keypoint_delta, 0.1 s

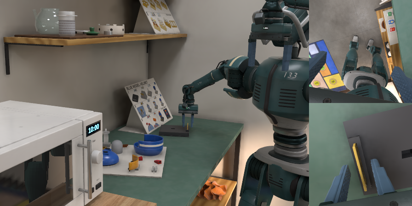R 205 568 2052, 1 100 1, -99 0 11, 36. L 342 111 1099, 0 100 0, -60 0 80, 110. Base. Camera 619, 0 21 98, 100 -2 0

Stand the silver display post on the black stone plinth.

R491480494499500498500500502 L500500500
